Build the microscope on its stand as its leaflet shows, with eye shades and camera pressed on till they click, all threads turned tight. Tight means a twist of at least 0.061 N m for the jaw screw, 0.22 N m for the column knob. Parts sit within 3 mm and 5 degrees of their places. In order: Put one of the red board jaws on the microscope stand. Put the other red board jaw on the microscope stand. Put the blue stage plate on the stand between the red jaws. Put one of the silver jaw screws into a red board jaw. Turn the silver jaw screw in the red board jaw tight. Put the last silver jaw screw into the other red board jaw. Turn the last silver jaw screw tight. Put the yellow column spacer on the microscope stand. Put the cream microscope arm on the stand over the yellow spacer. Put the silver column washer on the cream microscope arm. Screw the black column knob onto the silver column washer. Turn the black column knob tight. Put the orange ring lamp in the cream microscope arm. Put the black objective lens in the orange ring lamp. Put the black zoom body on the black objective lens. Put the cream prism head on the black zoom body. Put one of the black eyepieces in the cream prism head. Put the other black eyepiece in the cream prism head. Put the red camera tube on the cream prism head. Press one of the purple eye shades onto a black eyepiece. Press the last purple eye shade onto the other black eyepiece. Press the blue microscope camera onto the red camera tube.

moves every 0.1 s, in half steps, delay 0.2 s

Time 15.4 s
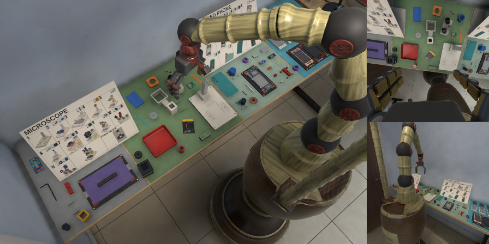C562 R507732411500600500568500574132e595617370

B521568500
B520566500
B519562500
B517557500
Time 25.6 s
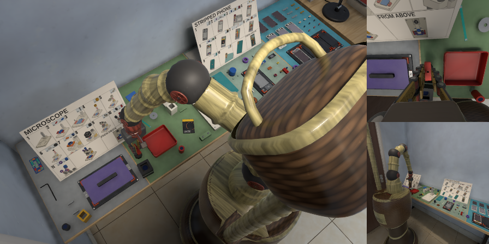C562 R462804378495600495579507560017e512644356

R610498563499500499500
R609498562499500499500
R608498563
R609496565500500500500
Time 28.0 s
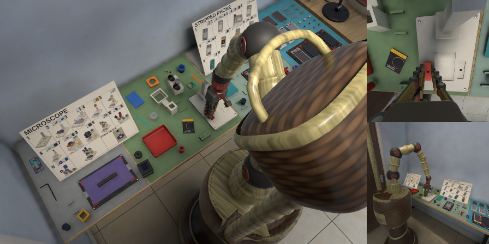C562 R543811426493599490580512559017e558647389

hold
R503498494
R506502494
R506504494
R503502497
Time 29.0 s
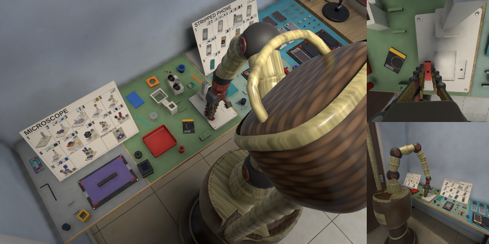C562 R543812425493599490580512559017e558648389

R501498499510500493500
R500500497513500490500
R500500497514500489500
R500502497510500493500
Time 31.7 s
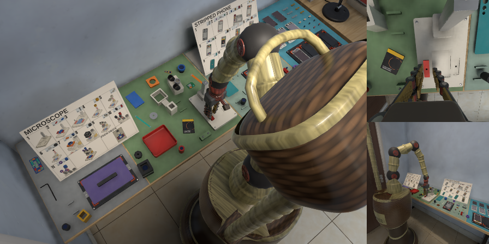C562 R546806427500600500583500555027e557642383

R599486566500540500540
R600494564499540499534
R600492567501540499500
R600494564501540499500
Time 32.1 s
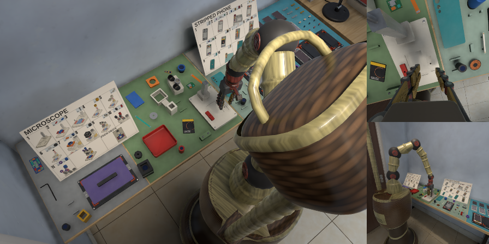C562 R566803440499600500595501531053e569643387

R602494563500540497500
R600492564500540497500
R599492566501540499500
R599492566501540499500
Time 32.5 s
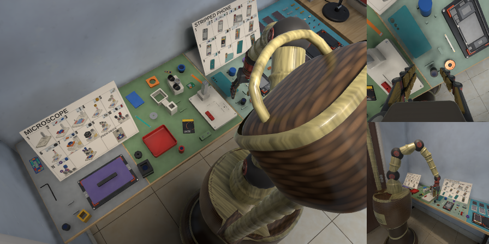C562 R587802454499600499600501503070e580647394

R599494563500540497500
R600492564502540496500
R599492563503540497500
R600492564501540499500
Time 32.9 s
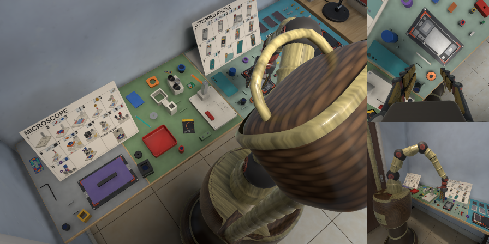C562 R607802468500600499597500475070e591653400

R599492563501540499500
R600492564501540499500
R599492563501540499500
R599496563501540499500
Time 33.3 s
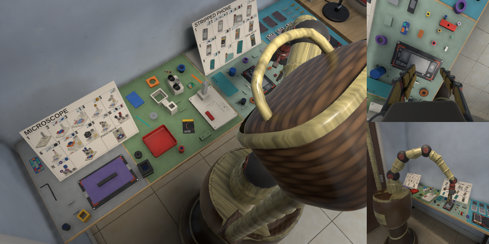C562 R628801481500600500585500448070e601662406

R598502562501540499500
R589520559501536499500
R578538550503530497500
R547548529503520497500
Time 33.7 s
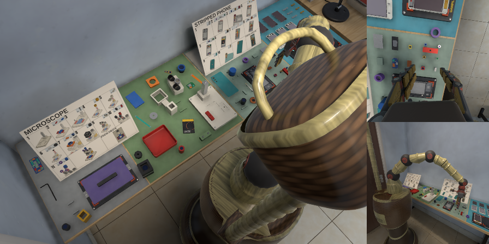C562 R646801493499600499570500428070e609671411

R521542510
R503522500501502499500
R497506497
hold
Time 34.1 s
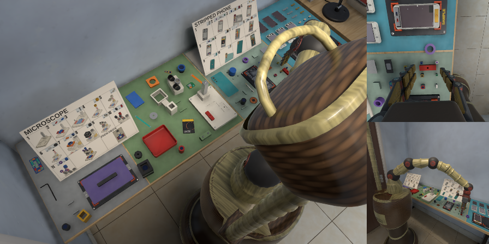C562 R655811499500600500561500420070e615685417

hold
R500512497
R500524497501500499500
R500530497
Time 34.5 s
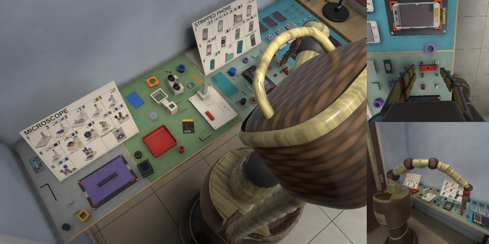C562 R654812499500600500561500420070e616687417

R501522499
R500512497
hold
hold
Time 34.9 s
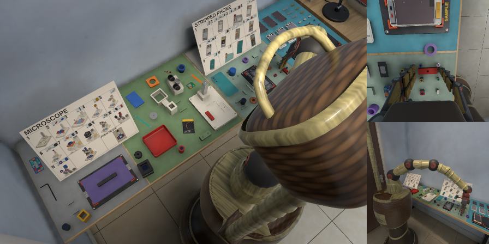C562 R655818499501600500560500420070e616691418

hold
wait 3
R500494497
hold
hold
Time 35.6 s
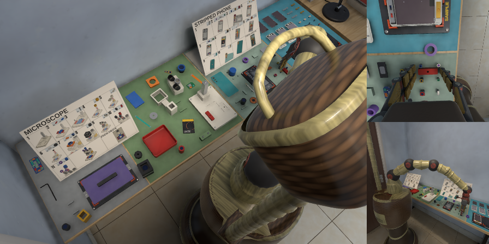C562 R654817499501600500560500420070e616690418

hold
R500496497500500500460
R500496497500500500460
R500496497500500500460
hold
R499496496500500500460
R499496496500500500460
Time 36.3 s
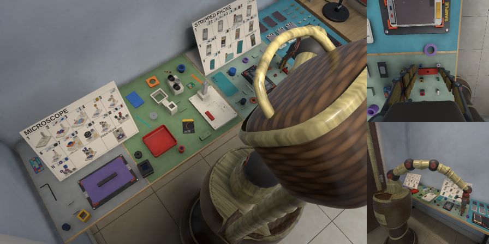C562 R655817499501600500560500420063e616691418

R500496497501500501490
R500496497501500501490
R500496497500500500490
hold
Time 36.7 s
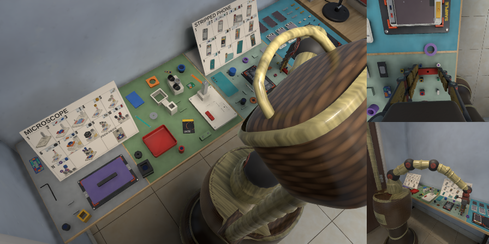C562 R655817499500600501560500420055e616690418

hold
hold
hold
hold
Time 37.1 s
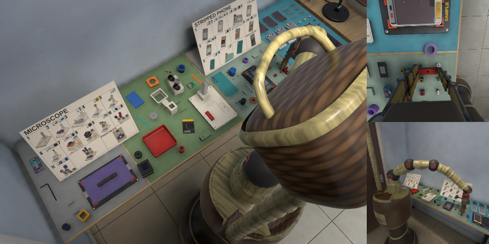C562 R654817499501600500561500420055e616691418

R500472497
R494444494
R478420485
R453418465500500500500
R426436449501500499500
R407460437503500497500
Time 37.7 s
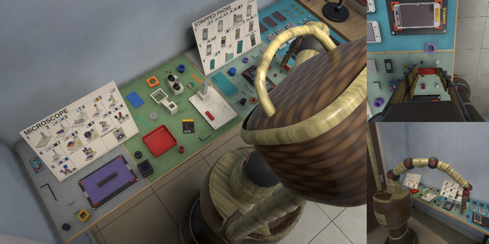C562 R652807497501600501561500420055e612678414

R397486430
R397494430501500499500
R397500430501500499500
R395502428501500499500
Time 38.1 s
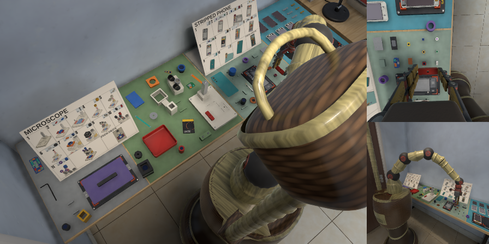C562 R635800487503600503560501420055e604664407

R395502428501500499500
R397502427501500499500
R395502428503500500500
R395502428503500500500
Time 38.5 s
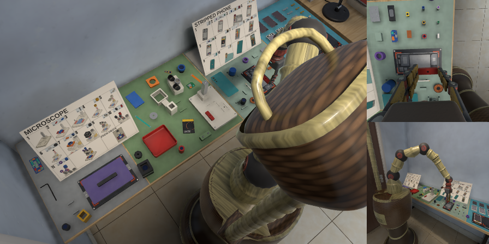C562 R614801473505600505561501420055e592654400

R395502428503500500500
R397502430501502499500
R397502430501500499500
R397502430501500499500e443482475
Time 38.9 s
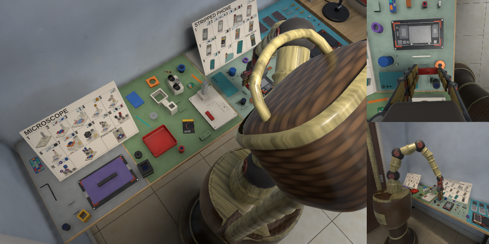C562 R592802458506600508561503420055e580647392

R400510433503500500500e442490478
R408520439503500500500e447502488
R439534459
R469536480
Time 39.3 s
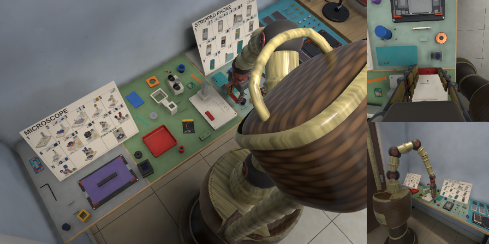C562 R568804443508599510560503420055e565643385

R492526494
hold
hold
hold
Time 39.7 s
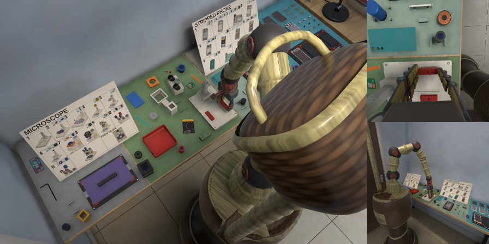C562 R562810439508599510560503420055e563647387

R499500499501500499500
R499504501503500497500
R500506500
hold
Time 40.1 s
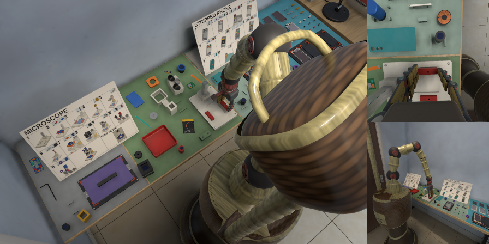C562 R562811439508599510560503420055e562647387

R500500497501500501500
hold
R500498494
R500496492
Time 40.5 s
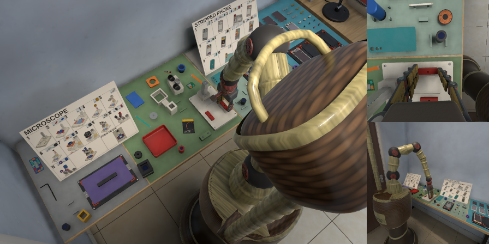C562 R562812439508599511560504420055e562648387

R502496493494500503500
R502498496490500507500
R503502497486500508500
R501502501487500510500
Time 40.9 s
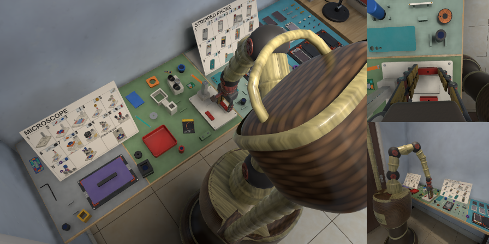C562 R562812438507599509560503420055e563647390

R500502503491500508500
R500502503
hold
R501502499500500500500
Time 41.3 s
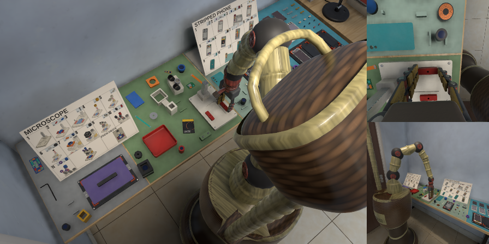C562 R562812439501600501560500420055e565648393

hold
hold
R500498497
R500496497
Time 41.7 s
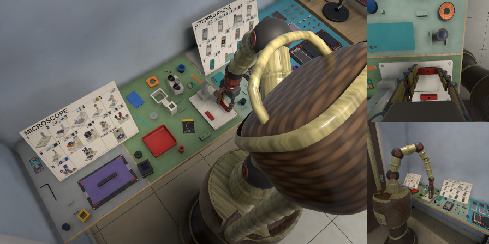C562 R562812439500600500560500420055e566648394

R501496499
hold
R501498499
hold
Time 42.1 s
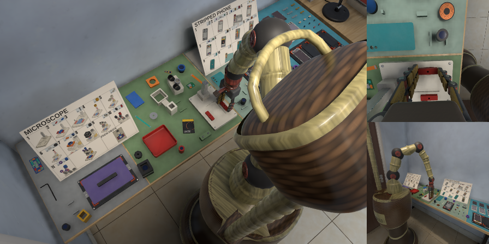C562 R562812440501600501560500420055e566648394

R497498497
hold
R499498496
R500498494
hold
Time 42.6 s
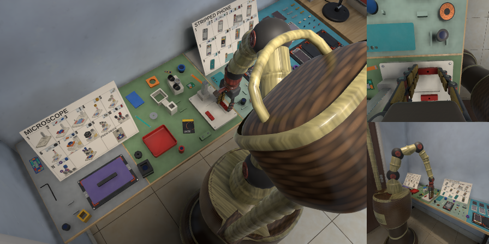C562 R562812440501600501560500420055e565648394

R503498494
hold
R501498499
hold
R499496499
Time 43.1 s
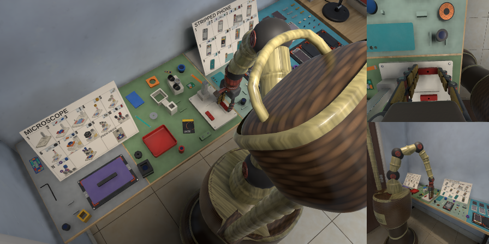C562 R562812439501600501560500420055e566648394

R499496499
R500498497
R500500497
hold
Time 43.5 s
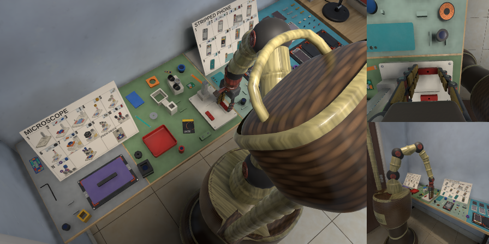C562 R562812439501600501560500420055e566648394

hold
hold
R500496497500500500510
hold
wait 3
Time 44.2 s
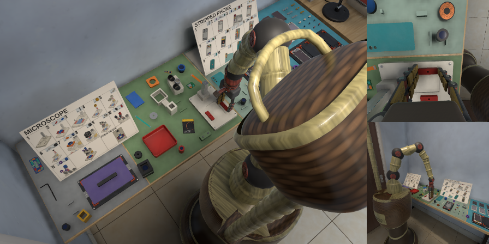C562 R562813439501600500560500420055e566648394

hold
hold
hold
R494472494500496500537
R483448488500488500500
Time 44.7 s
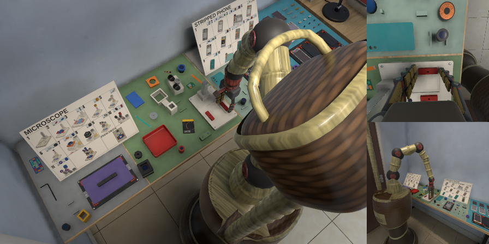C562 R562813439501600500560500420065e566648394

R451444472500464500500
R418462454500438500500
R396480447500422500500
R391490449499418501500
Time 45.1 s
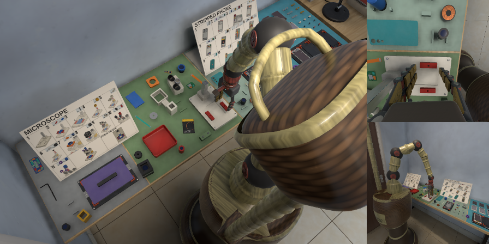C562 R556805436501600501573500431065e561641386

R392496457497418500500
R393496461499418501500
R393496467499418501500
R395496471497418503500
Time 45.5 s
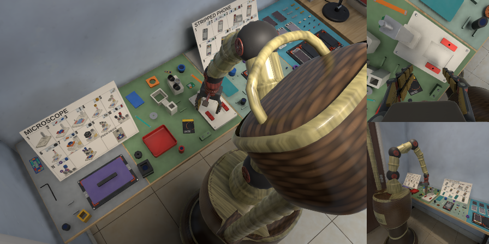C562 R534803426502600501598498482092e548640380

R394496479497418503500
R396496489499416501500
R397496499500416503500
R397496508498418504500
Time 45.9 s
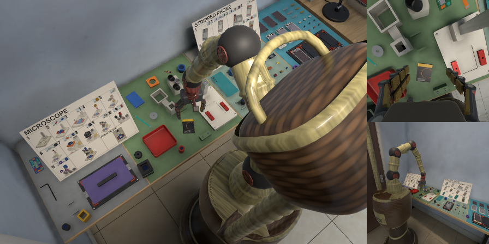C562 R512803421502600500592498540102e537642377

R398496515497418503500
R399496522499418501500
R400496532500418503500
R402494539500420503500
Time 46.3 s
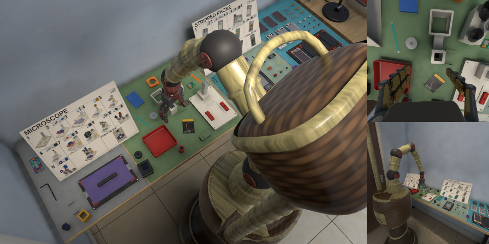C562 R491802423501600500554499584102e526646378

R403494549500420503500
R405496557500418503500
R405498566500418503500
R407504570500420503500
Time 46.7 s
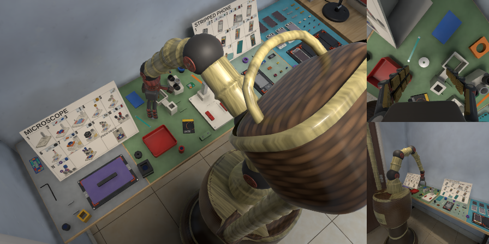C562 R472802431501600500506500600102e518651381

R414520569501424501500
R425538561501434501500
R452548540501456501500
R478544518501480504500
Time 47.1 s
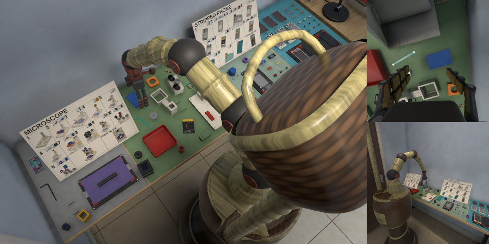C562 R453804445501600500451501587102e508664388

R498526504
R504506499503500503500
hold
hold
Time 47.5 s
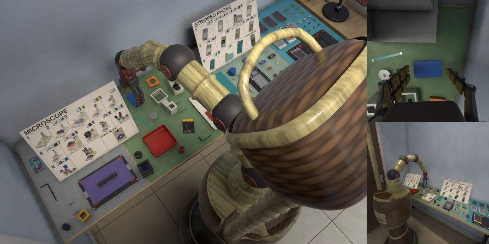C562 R446813450501600499434501575102e503675392

hold
hold
R504496502
R504496502
